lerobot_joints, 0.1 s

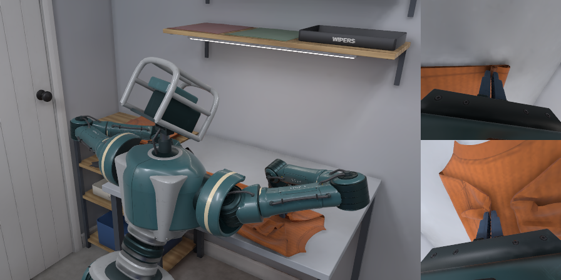R joints 123 60 -125 138 -105 69 -12, 381 -219 831, 36 0 -93, -93 0 -36, 4. L joints 115 84 -119 134 66 -67 146, 410 319 825, 48 0 -88, 88 0 48, 5. Torso joints 245. Base. Camera -720 -771 1601, 72 58 -38, 63 -77 2
{"right_j1.pos": 122.8, "right_j2.pos": 60.3, "right_j3.pos": -124.6, "right_j4.pos": 137.9, "right_j5.pos": -104.5, "right_j6.pos": 69.3, "right_j7.pos": -11.8, "right_grip.pos": 4, "left_j1.pos": 114.6, "left_j2.pos": 83.7, "left_j3.pos": -118.6, "left_j4.pos": 134.1, "left_j5.pos": 65.6, "left_j6.pos": -67.3, "left_j7.pos": 145.5, "left_grip.pos": 4, "t1.pos": 244.8, "forward.pos": 0.0, "left.pos": 0.0, "turn_left.pos": 0.0}

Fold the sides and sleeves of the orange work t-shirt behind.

{"right_j1.pos": 122.3, "right_j2.pos": 60.3, "right_j3.pos": -124.9, "right_j4.pos": 138.1, "right_j5.pos": -105.3, "right_j6.pos": 69.0, "right_j7.pos": -11.3, "right_grip.pos": 4, "left_j1.pos": 114.3, "left_j2.pos": 83.9, "left_j3.pos": -118.7, "left_j4.pos": 134.5, "left_j5.pos": 64.8, "left_j6.pos": -67.1, "left_j7.pos": 146.0, "left_grip.pos": 4, "t1.pos": 244.8, "forward.pos": -0.1, "left.pos": 0.0, "turn_left.pos": 0.0}
